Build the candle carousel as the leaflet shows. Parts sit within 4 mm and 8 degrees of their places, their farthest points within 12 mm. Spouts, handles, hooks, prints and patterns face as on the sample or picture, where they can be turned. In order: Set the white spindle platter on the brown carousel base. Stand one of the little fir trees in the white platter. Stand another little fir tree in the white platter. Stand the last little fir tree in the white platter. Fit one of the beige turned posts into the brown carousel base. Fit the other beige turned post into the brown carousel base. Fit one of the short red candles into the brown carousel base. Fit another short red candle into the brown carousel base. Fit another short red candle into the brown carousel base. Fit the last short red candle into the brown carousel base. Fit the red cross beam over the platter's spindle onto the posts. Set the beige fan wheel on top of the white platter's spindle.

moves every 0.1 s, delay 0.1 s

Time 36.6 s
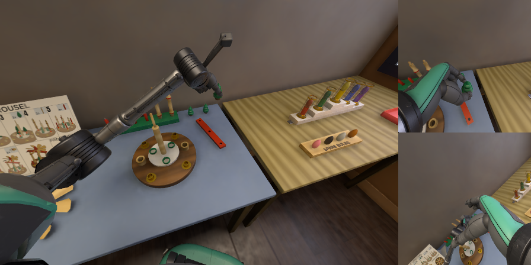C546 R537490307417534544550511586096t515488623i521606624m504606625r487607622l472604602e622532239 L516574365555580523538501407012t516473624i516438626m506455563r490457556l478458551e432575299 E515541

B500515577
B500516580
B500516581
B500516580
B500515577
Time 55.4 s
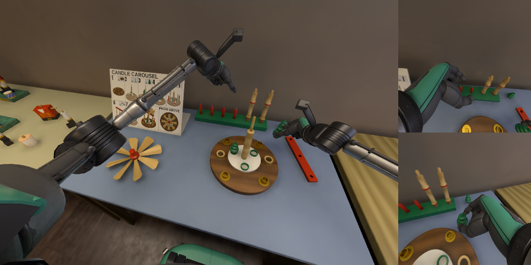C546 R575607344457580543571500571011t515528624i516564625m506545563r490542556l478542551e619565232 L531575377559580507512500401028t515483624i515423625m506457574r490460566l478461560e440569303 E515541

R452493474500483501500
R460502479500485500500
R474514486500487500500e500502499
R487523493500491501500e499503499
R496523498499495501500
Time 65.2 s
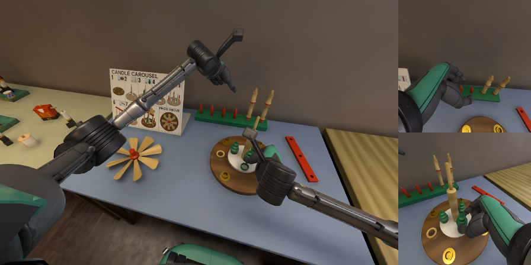C546 R542609317470581551585499552012t515527624i516562625m507545562r490542556l478542551e608579237 L531575377559580507513500401028t515483624i515423625m506457574r490460566l478461560e440569303 E515541

R500508500500499500500
R500503500
hold
hold
hold
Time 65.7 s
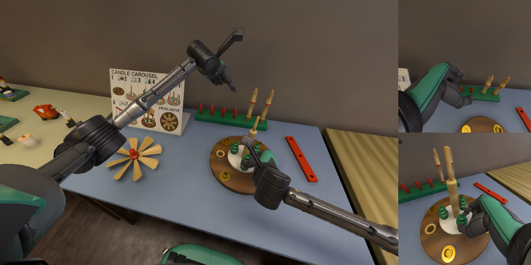C546 R542614318469581550585499553012t515527624i516562625m507545562r490542556l478542551e608580236 L531575377559580507513500401028t515483624i515423625m506457574r490460566l478461560e440569303 E515541

R501501499501500500500
R501503498502500501500
R500505497503500501500
R500505498
R500506499
R501506500
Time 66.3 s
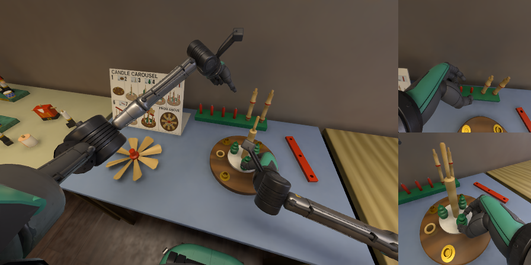C546 R542615317468579553585498553012t515527624i516562625m507545562r490542556l478542551e609581235 L531575377559580507513500401028t515483624i515423625m506457574r490460566l478461560e440569303 E515541

R500506500
R500505500
R500505500
R500505500t503519495i502484495r500501500
R500506499
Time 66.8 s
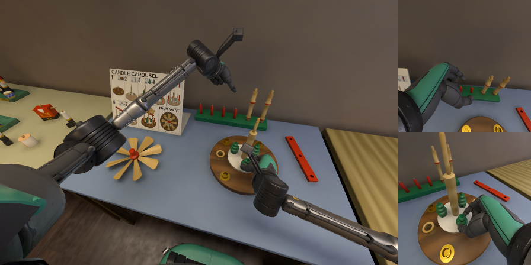C546 R542618317469579553585498553012t515527624i516562625m507545562r490542556l478542551e608582234 L531575377559580507513500401028t515483624i515423625m506457574r490460566l478461560e440569303 E515541

R500508499
R500509499
R500510500t499517495i503482494
R500509500
R500509499
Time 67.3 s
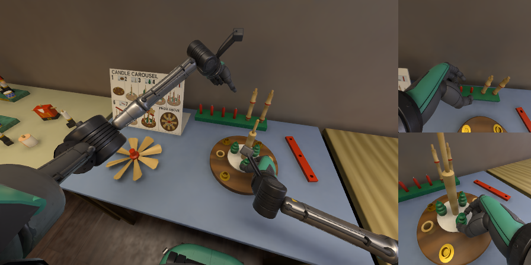C546 R542620317468578554585498553011t519528624i515563625m507545562r490543556l478542551e608582233 L531575377559580507513500401028t515483624i515423625m506457574r490460566l478461560e440569303 E515541

R500500500499500500500
hold
Rt497517494
hold
hold
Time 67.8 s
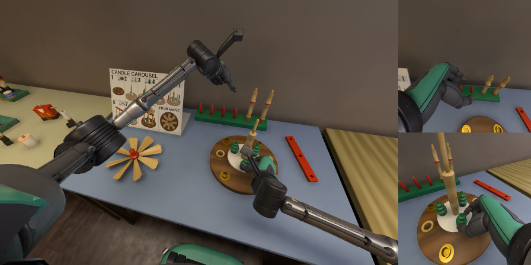C547 R542620317468578553585498553011t517528624i515563625m507545562r490543556l478542551e608582233 L531575377559580507513500401028t515483624i515423625m506457574r490460566l478461560e440569303 E515541

hold
R501501499499498500500
R502501499499496500500t498513497i502486496
R502501499t500504499i501495499
R501502499500498500500t500499500i500501500
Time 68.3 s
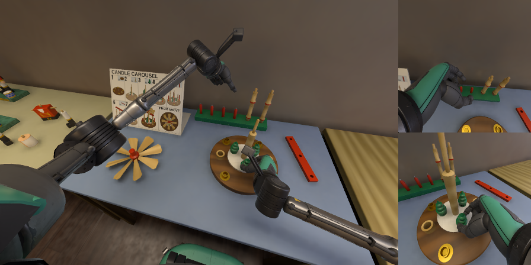C546 R542620317467579552583498556012t517527624i515563626m507545562r490543556l478542551e609581233 L531575377559580507513500401028t515483624i515423625m506457574r490460566l478461560e440569303 E515541

Rt500499500i500501500
Rt500499500i500502500
Rt500498500i500502500
R501500499t499495500i500507500m500499502r500499501l500499501
R503494496t498489500i500513499m500499506r500498504l500500503
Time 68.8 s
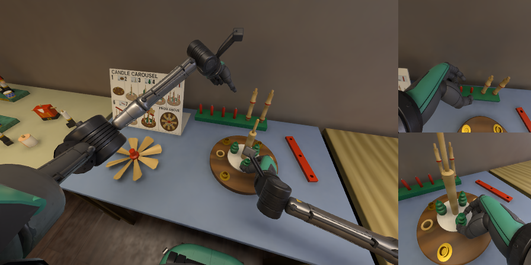C546 R542620317466579552582498557017t518524624i515567626m507545562r490543556l478542551e610581232 L531575377559580507513500401028t515483624i515423625m506457574r490460566l478461560e440569303 E515541

R506486492t497489500i500512499r500499504l500499504
R509478487500501500500t498495500i500505500m500500506r500499507l501498506
R511474487t499504500i500497500m499500507r500499507l501498506
R516473499499502500500t500509500i500495500r500499504l501499504
R520473516499502500500t500504500i500499500r500500502e509483505
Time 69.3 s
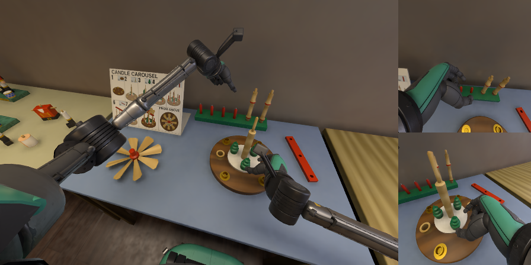C546 R547611312467579552583498556028t515517624i515576625m506544572r490540565l478539559e613578229 L531575377559580507512500401028t515483624i515423625m506457574r490460566l478461560e440569303 E515541

R524475531499503500500t500503500i500498500m500500501e506484512
R525477540500503499500t500508499i500491499m500500498r500500499l500500499e502487516
R525478544500503500500t500501500i500499500m501500500r500500501l501500500e498491518
R524478545500503500500t500497500m500500501e497491519
R525478544499503500500r500500501l500500501e495491520
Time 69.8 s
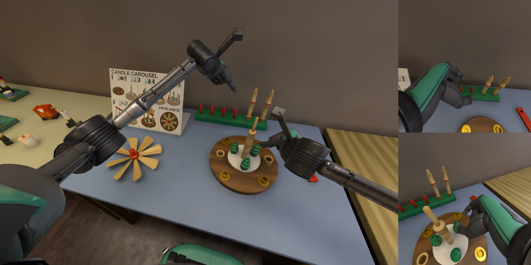C547 R559599329469580552586499552018t515524624i515571625m506543573r490540566l479539559e616571234 L531575377559580507513500401028t515483624i515423625m506457574r490460566l478461560e440569303 E515541

R524478544500503500500e494491521
R525478544500504500500
R525479544500504500500
R525478544500503500500
R525478543500503499500
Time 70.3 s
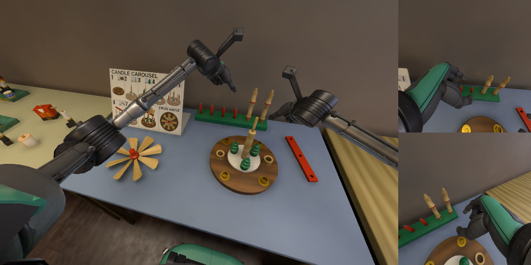C547 R571589352472580553588500547024t515520624i515574625m506544574r490540566l478539560e612567245 L531575377559580507513500401028t515483624i515423625m506457574r490460566l478461560e440569303 E515541

R523480543500503499500e487487526
R521485542500503500500e485486526
R513497537500503500500
R505508529
R498515519500502499500
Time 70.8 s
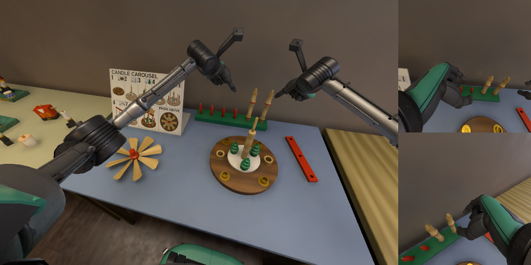C546 R581583372474581553590501543024t515520624i515574625m506544574r490540566l478539560e605561257 L531575377559580507513500401028t515483624i515423625m506457574r490460566l478461560e440569303 E515541

R497514512
R497509506
hold
R500501500
hold
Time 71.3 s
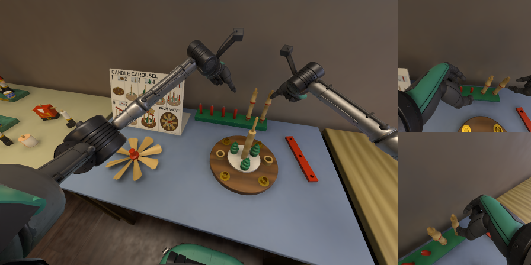C546 R580587377476581554591500542024t515520624i515574625m506544574r490540566l478539560e600562262 L531575377559580507513500401028t515483624i515423625m506457574r490460566l478461560e440569303 E515541

hold
hold
R498507504501500500500t500505500i500496500
R495515509
R493520513t500505500i500496500
R494518513t500504500i500496500
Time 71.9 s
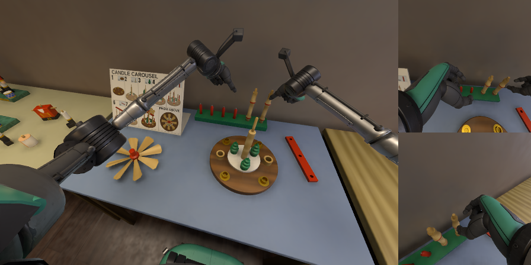C546 R579590379476580554591500541019t515523624i516571625m506544574r490540566l478539560e598564263 L531575377559580507513500401028t515483624i515423625m506457574r490460566l478461560e440569303 E515541

R495514510t500503500i500496500
R497509506t500503500i500496500
R499504502501500500500t500504500i500496500
R500501500i500496500
Rt500504500i500496500
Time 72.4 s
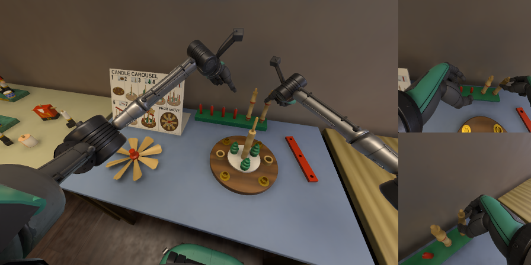C546 R577597383476580554591499542011t515528624i516566625m506544574r490540566l478539560e594565265 L531575377559580507513500401028t515483624i515423625m506457574r490460566l478461560e440569303 E515541

Rt500504500i500496500
Ri500495500
Rt500502499i500497499
R500499500t500509497i501491497m500500498r500500498l501500498
R500495500t501515495i502486495m500500497r500500497
